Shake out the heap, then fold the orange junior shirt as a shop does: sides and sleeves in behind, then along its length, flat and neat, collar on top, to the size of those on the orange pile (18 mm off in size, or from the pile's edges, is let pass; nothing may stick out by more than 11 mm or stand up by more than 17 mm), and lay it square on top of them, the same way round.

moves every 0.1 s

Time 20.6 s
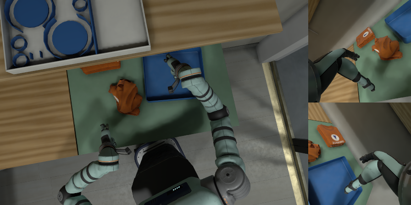C583 R519723313500600500455500589081t513490603i518589604m503590605e573732264 L450745240500600500545500410081t513510603i518411604m503410605e409735176

R500498499 L500498499
B500504497
B501514490
R499498497 L499499498 B502527480
L495500496 B503539471
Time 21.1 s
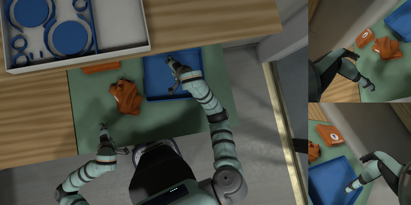C583 R520724311499600500459500591081t513490603i518589604m503590605e570732260 L447745241499600500541500409081t513510603i518411604m503410605e404735177

B504549463
B506556458
B506560456
B506559457
B505555459
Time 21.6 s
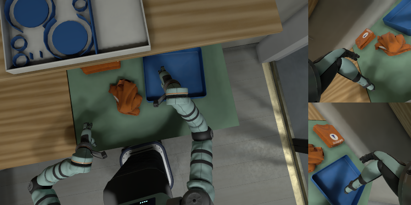C583 R510723298500600500475500597081t513490603i518589604m503590605e555732242 L427745241500600500525500403081t513510603i518411604m503410605e378735186

B504548464
B503539471
B502527480
B501514490
hold
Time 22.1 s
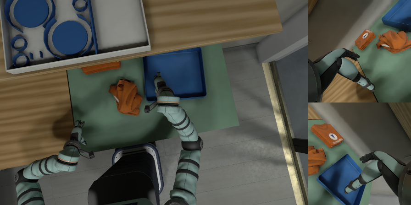C583 R506723293501600500483500598081t513490603i518589604m503590605e545732231 L418746243500600500517500401081t513510603i518411604m503410605e363735193

hold
hold
hold
hold
hold
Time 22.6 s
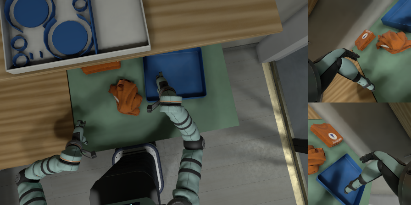C583 R507723293500600500483500598081t513490603i518589604m503590605e544732231 L420745243500600500517500402081t513510603i518411604m503410605e363735193

hold
hold
hold
R497502501
R490507503501499500500
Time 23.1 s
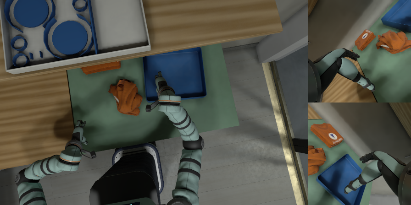C583 R507724293500600500483500598081t513490603i518589604m503590605e544733231 L420745243500600500517500402081t513510603i518411604m503410605e363735193

R484512504502498500500t500505501i500497501m500498500
R479516506502498501500t500502501i500498501
R476521508502498501500t500505501i500497501
R476524509503498501500t500501500i500498500m500498500
R477526509503498501500t500504501m500499500
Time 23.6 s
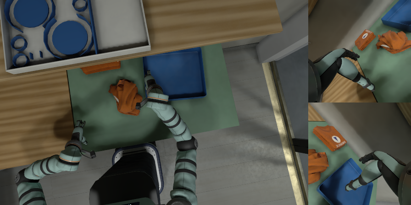C583 R495735298499600503479497598080t513494604i518585606m503588605e538737229 L419745243500600500517500402081t513510603i518411604m503410605e363735193

R477527508503497501500t500509502i500497501m500497501
R478528508503497501500t500501500i500500499m500496500
R479529507503497501500t500507501i500499500m500497500
R481529507503498501500t500497499i500504499m500499500
R482529506503498501500t500500499i500502499m500497500
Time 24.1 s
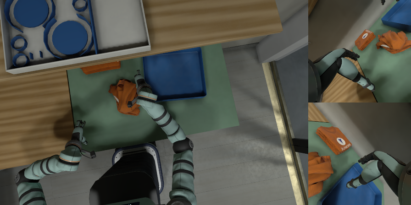C583 R483752304498600508474492596069t513500605i517580607m503584605e534741227 L419745243500600500517500402081t513510603i518411604m503410605e363735193

R484530506503497501500
R486531506503497501500t500501500i500500499m500496500
R487531505503498501500t500501500i500498499m500497500
R488531504503498502500t500502500i500497500m500496500
R489532503502497502500t500502500i500496500
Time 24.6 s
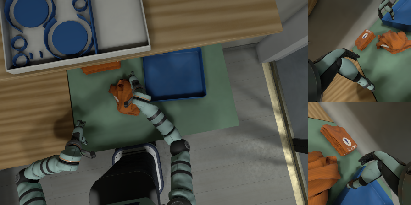C583 R474772308496599513469486594067t513500605i518580606m504578605e531744224 L419745243500600500517500402081t513510603i518411604m503410605e363735193

R491532503502497501500t500508501i500495501m500497500
R493530503502498501500t501520500i500488501m500494500
R494526502502499501500t500501500i500498500m500498500
R497519501502499501500t500501500i500499500m500498500
R499513500t499491499i500504499m500502500
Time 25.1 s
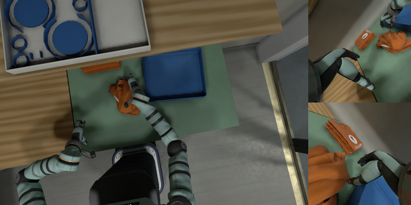C583 R471786310494599516466483593053t513508605i518573606m504574605e527746223 L419745243500600500517500402081t513510603i518411604m503410605e363735193

R499506499
hold
hold
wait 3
R501497498
hold
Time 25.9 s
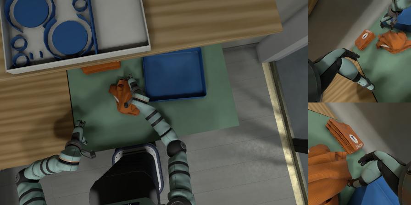C583 R470787309494599516466483593060t513503604i518575606m504576605e527746223 L419745243500600500517500402081t513510603i518411604m503410605e363735193

hold
hold
R500499499
R500502499
R500503499
R500504499499500499500
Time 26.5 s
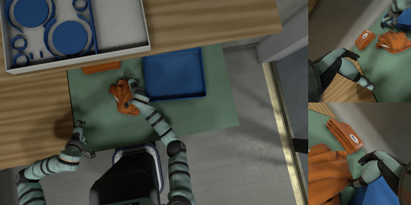C583 R470789309494599516466483593060t513503604i518575606m504576605e527746223 L419745243500600500517500402081t513510603i518411604m503410605e363735193

R501504499
R501503499
R500504499
R500504499499500500500
R500504499
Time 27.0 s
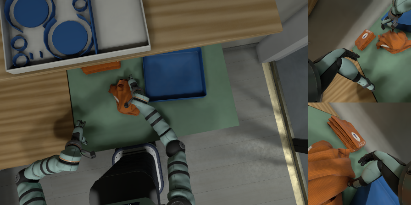C583 R470792309495599514466485593060t513503604i518575606m504576605e526746223 L419745243500600500517500402081t513510603i518411604m503410605e363735193

R500504499
R501504499500500499500
R501503499499500499500
R500503499
R500504499
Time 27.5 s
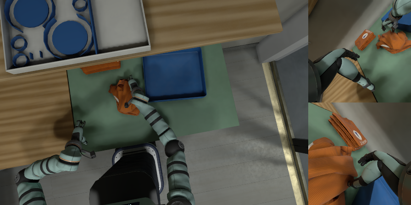C583 R470795309496599513466486593060t513503604i518575606m504576605e525746223 L419745243500600500517500402081t513510603i518411604m503410605e363735193

R500504499
R500504499499499500500
R500504499
R500504499499500500500
R501504499
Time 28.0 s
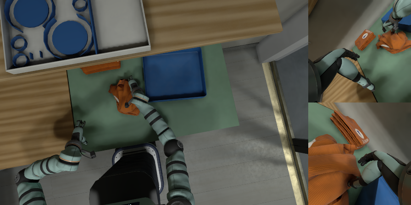C583 R470798309496599511465488593060t513503604i518575606m504576605e523745224 L419745243500600500517500402081t513510603i518411604m503410605e363735193

R501503499
R500503499500500499500
R500504499499500499500
R501504499
R501503499
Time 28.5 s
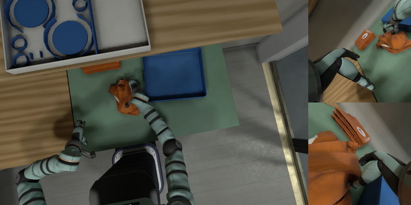C583 R470801309497599510465489593060t513503604i518575606m504576605e522745224 L419745243500600500517500402081t513510603i518411604m503410605e363735193

R500501499
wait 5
Rt500503500i500497500m500497500
Rt500507500m500498500
Rt500502500i501500500m500499500
Rt500505500i500497500m500498500
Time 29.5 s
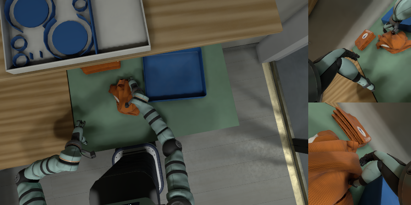C583 R470802309496599510465489593054t513507604i518573606m504574605e522745224 L419745243500600500517500402081t513510603i518411604m503410605e363735193

Rt501518498i500488499m500493499
Rt502532493i499479497m500488498
Rt503537489i499475495m500485497
Rt502525491i500481495m500486497
Rt501511496i500490498m500491499
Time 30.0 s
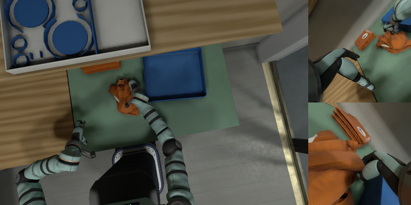C583 R470802309496599510465489593003t515539598i517552603m504557602e522745224 L419745243500600500517500402081t513510603i518411604m503410605e363735193

Rt500496502i500499500m500498501
Rt498483505i500508502m500506502
Rt498477505i500512502m500508502
Rt498480504
hold
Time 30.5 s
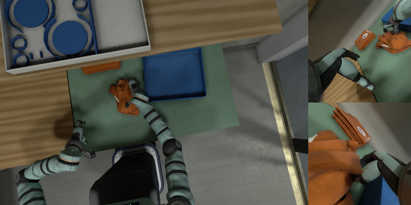C583 R470802309496599510465489593033t513518604i517562605m504563605e522745224 L419745243500600500517500402081t513510603i518411604m503410605e363735193

hold
hold
Rt500502500
Rt501510499i500496500m500498500
Rt502519496i500489498m500495499
Rt503527492i500483496m500492498
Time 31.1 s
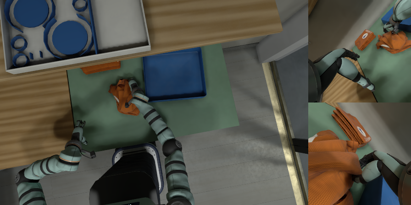C583 R470802309496599510465489593025t513523603i517560605m504561605e522745224 L419745243500600500517500402081t513510603i518411604m503410605e363735193

Rt503530487i500480493m500489496
Rt502520491i500486495m500491497
Rt502516492i499487495m500492498
Rt501514494i499488496m500495500
Rt502518491i499484494m500494499
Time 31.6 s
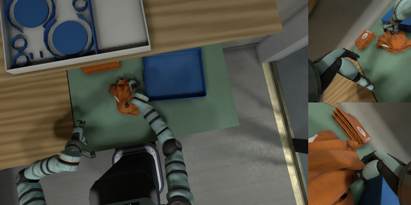C583 R470802309496599510465489593000t514539599i517552603m504550602e522745224 L419745243500600500517500402081t513510603i518411604m503410605e363735193

Rt503519490i499482493m500494499
Rt503520489i499480492m500494499
Rt503521488i499479491m501494498
Ri502478491m501494498
Rt505522487
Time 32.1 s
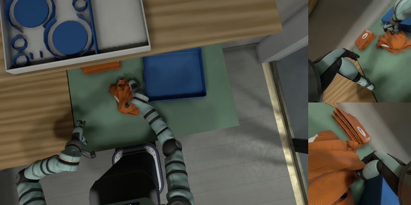C583 R470802309496599510465489593000t514539600i517552604m504547603e522745224 L419745243500600500517500402081t513510603i518411604m503410605e363735193

Rt504523486i500477490m500493497
hold
Rt504524486m500493497
Ri499477489
Ri499476489m500493497
R500496498t503525485
R499491497
R498485495501499501500
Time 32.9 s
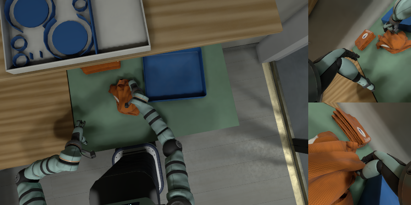C583 R470800309496599510465489593000t514539601i518552605m503545603e522745224 L419745243500600500517500402081t513510603i518411604m503410605e363735193

R498479493502499501500i499475488
R498473491503498501500m501493497
R496467489504498502500t503525484e513504496
R496465487504498502500
R496465487504497502500i499474488
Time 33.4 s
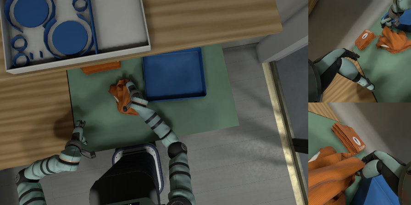C583 R468785304493598516463482591000t514540601i517552605m503544603e529748220 L419745243500600500517500402081t513510603i518411604m503410605e363735193

R496465487504497502500t503526484
R496464487504498501500
R497465486503498502500
R497465485504497502500m501493496
R497466485505497502500t503527483i498473487
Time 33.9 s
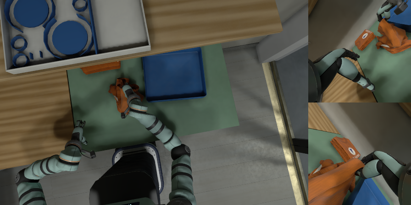C583 R465766297489597524459474587000t514539602i518552606m503544603e532750218 L419745243500600500517500402081t513510603i518411604m503410605e363735193

R498467483505497503500
R499467482505497504500
R499467481505497504500t503527483m501492496
R499467479506497503500e506500498
R499467479506497503500
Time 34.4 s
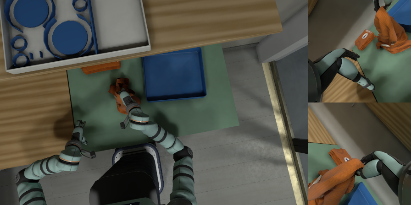C583 R464748287482593533456462581000t515539602i519551606m503544603e536751216 L419745243500600500517500402081t513510603i518411604m503410605e363735193

R499467479505496503500
R500468479505496503500
R500468480506497504500
R500467481506497504500
R501466483505496503500
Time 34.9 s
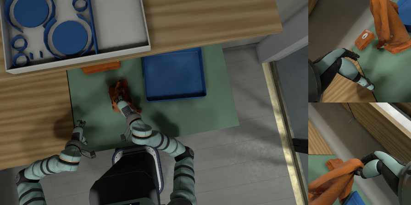C583 R463732278474588541454452575000t515540602i519551606m503544603e536751216 L419745243500600500517500402081t513510603i518411604m503410605e363735193

R501466485505496503500
R501466487506497504500
R502465489506497504500
R502465491505497504500
R502464492505497504500
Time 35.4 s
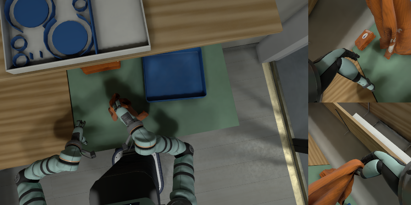C583 R464711271465580548453440565000t515540602i519551606m503544603e535747221 L419745243500600500517500402081t513510603i518411604m503410605e363735193

R502464492505496504500
R502464492505496505500
R502464492505497505500
R502464492505497504500
R502463493505497504500
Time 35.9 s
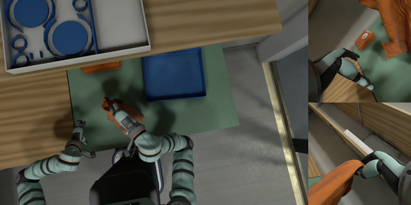C583 R464691267455572553454431556000t515540602i519551606m503544603e533738229 L420745243500600500517500402081t513510603i518411604m503410605e363735193

R502462494506497505500
R502463494506496505500
R502463495505496505500
R502463496505497504500
R501467497505498504500
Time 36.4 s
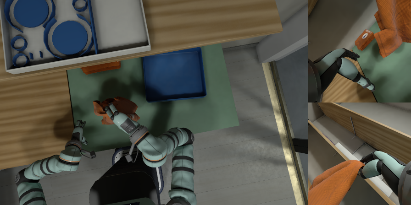C583 R465671265446563556457422546000t515540602i519551606m503544603e532726238 L420745243500600500517500402081t513510603i518411604m503410605e363735193

R501473497504498504500
R501479498503498503500
R501486498e495494503
R500493498
hold
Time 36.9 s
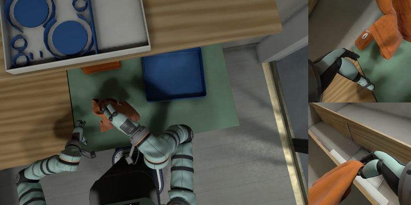C583 R465661264442558557459419541000t515540602i519551606m503544603e530721241 L420745243500600500517500402081t513510603i518411604m503410605e363735193

hold
hold
hold
hold
R501499498
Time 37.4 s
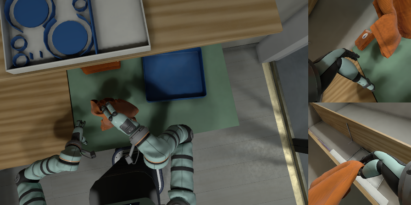C583 R465661264442558558459418541000t515540602i519551606m503544603e530721241 L420745243500600500517500402081t513510603i518411604m503410605e363735193

hold
hold
hold
hold
hold
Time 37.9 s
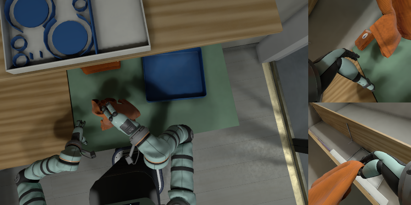C583 R465662264442558558459418541000t515540602i519551606m503544603e530721241 L419745243500600500517500402081t513510603i518411604m503410605e363735193

hold
hold
hold
hold
hold
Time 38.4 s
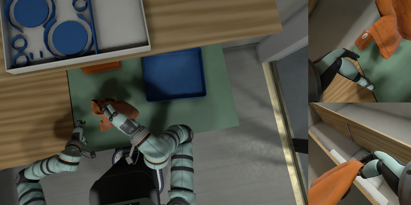C583 R465662264442558558459418541000t515540602i519551606m503544603e530721241 L419745243500600500517500402081t513510603i518411604m503410605e363735193

hold
hold
hold
hold
hold
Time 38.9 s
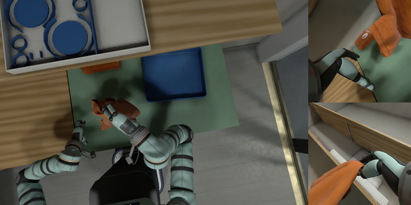C583 R465662264442558558459418541000t515540602i519551606m503544603e530721241 L419745243500600500517500402081t513510603i518411604m503410605e363735193

hold
hold
hold
hold
hold
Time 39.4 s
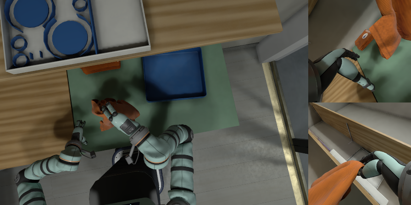C583 R465662264442558558459418541000t515540602i519551606m503544603e530721241 L419745243500600500517500402081t513510603i518411604m503410605e363735193

hold
hold
hold
hold
hold
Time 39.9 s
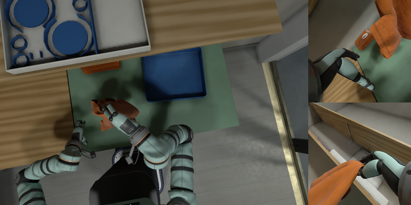C583 R465662264442558558459418541000t515540602i519551606m503544603e530721241 L419745243500600500517500402081t513510603i518411604m503410605e363735193

hold
hold
hold
hold
hold
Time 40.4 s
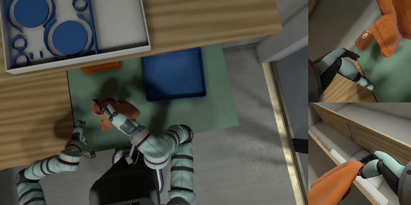C583 R465662264442558558459418541000t515540602i519551606m503544603e530721241 L419745243500600500517500402081t513510603i518411604m503410605e363735193

hold
hold
hold
hold
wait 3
R500498498500499500500 L498499499500500498500
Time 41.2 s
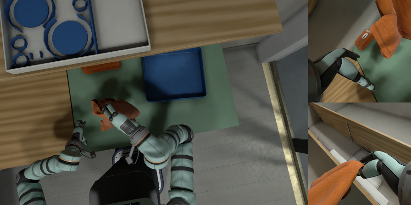C583 R465662264442558557459419541000t515540602i519551606m503544603e530721241 L419745243500600500517500402081t513510603i518411604m503410605e363735193

R500497498500498500500 L495500499501500495500t500499500
R500496497500498500500 L492501499501501492500i500501500m500501500
R499495496500497500500 L491501500501501490500t500499501i500502501m500502500
R498494496500496499500 L489502501502501488500
R498494497500495499500 L488503501503501486500t500498501m500502500
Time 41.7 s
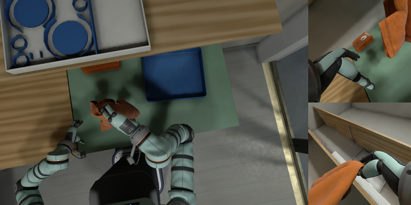C583 R464660263440559554456419539000t515540602i519551606m503544603e531719241 L415747244519598502516499401081t513509604i518413605m503412605e359740182

R499494497500495500500 L489503501503501485500i500501500
R499494496500496500500 L490503502502501485500i500502501m500502500e499513472
R499493496500496500500 L490503502502501486500t500493502i500504501
R499494497500495499500 L491503502502501486500t500498500i500502500m500502500
R500494497500495499500 L493503502502501485500t500496501i500503501
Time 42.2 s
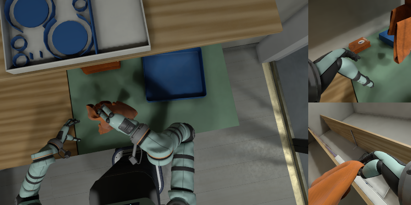C583 R463657262436560548452420535000t515540602i519551606m503544603e531717242 L410749245546589504513498401076t513504605i518417606m503414605e357746167

R500494497500496500500 L494503502503501485500t500492501i500505501m500503500
R499494496499496500500 L494503502503502486500t500499500i500501500m500501500
R499494496499495499500 L494504502502502486500t500494501i500504500m500503500
R499494497500495499500 L495504503502501485500t500504499i500497499m500501500e511511488
R499494497500496500500 L496504503502501485500t500495500i500502500m500504500
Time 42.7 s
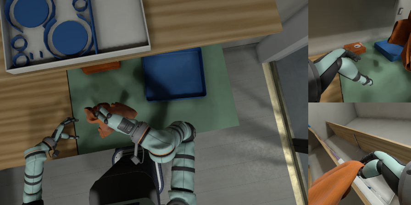C583 R462655261432561542448421532000t515540602i519551606m503544603e532714243 L407751247570571506509499400070t513500606i518419606m504417605e361751157

R499494497500496500500 L497504502502501486500t500504499i500499499m500501500
R500494497500496500500 L497503502502501486500t500498500i500502500m500502500
R500494496500495500500 L498503502502501486500t500489500i500508500m500505500
R499494496500495499500 L498503502502501486500t500502500i500500499m500501500
R499494497500495499500 L499504502501501485500t500496500i500504500m500503500
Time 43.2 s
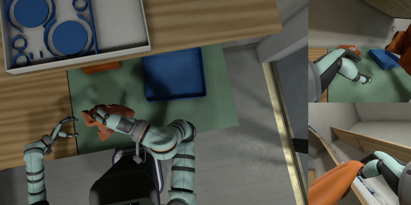C583 R461652259430562536445421527000t515540602i519551606m503543603e531712244 L406753249587549506507500400061t513496606i518424605m504421605e366755153

R499494497500495500500 L500504502500501485500t499505499i500497500m500501500
R499495497500496500500 L502504503500501485500t500500499i500502500m500502500e515508502
R499495497500496500500 L503504504501501486500t500504499i500499500m500501500e516509504
R499494497500495500500 L505503504501501486500t500501500i500501500m500501500e515507505
R499494497500495500500 L506503504500501485500t500493500i500505500m500504500e515507506
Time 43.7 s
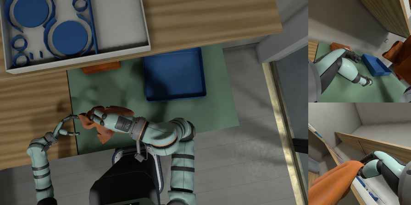C583 R460650258427562529442422522000t515540602i519551606m503543603e530710245 L408755251597522504504499400063t513499605i518424606m504423605e374759154

R499494497500495499500 L506504505500501485500t500499500i500500499m500501500
R500494497500495499500 L507504505501501486500t500492500i500504500m500503500
R500494497500495500500 L509503506501501486500t500502499i500499500m499500500
R499494497500495500500e494498501 L510503506500502486500t500500499m500501500
R499494496500495500500e493497501 L511504506500502486500
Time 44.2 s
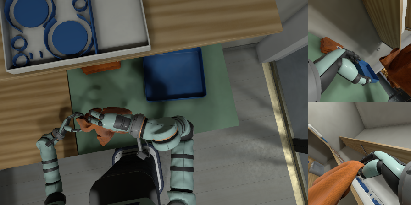C583 R459647257425563522439422517000t515540602i519551606m503543603e529707246 L412757255600494501501499400056t513495604i518426605m503426605e382762159

R498495497500496499500 L511504507500501485500
R498495497500496499500 L512503507500501485500t500499500i500501500m500501500
R499494497500495500500 L513503507501501486500t500498500i500502500m500502500
R499494497500495500500 L515503507501501486500t500495500m500501500
R499495497499495500500 L515503507500501486500t500490500i500505500m500503500
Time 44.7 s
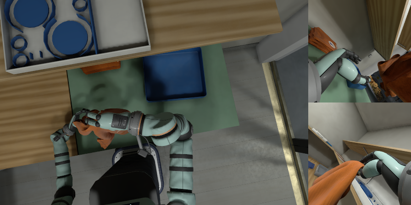C583 R457645256424564515437423511000t515540602i519551606m503543603e527705247 L419759260594465498498500400052t513492604i518427605m504427605e393764166

R499495497500496500500 L514503506500501487500t500498500i500501500m500501500
R499495497500497500500 L513502505500501489500t500501500i500501500m500502500
R499496497500497499500 L510501504500501492500t500504500
L506500502500500495500
R500498498500499500500 L503499500500500497500
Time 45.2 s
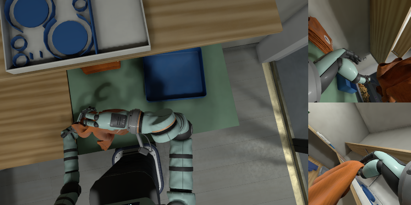C583 R457644255424564511436424508000t515540602i519551606m503543603e527703247 L424760262587450497497500400050t513491604i518429605m504429605e400764171

hold
hold
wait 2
L500498499
L500497498
hold
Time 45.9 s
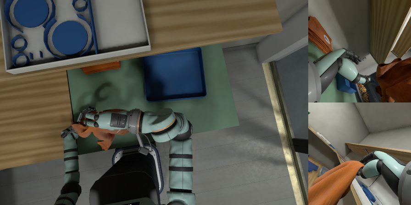C583 R457644255424564510436423508000t515540602i519551606m503543603e527703247 L424759262586450497497500400050t513492604i518429605m504429605e400764171

hold
hold
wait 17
L504498501500500499500
L509498502500500498500
L515498504500500496500
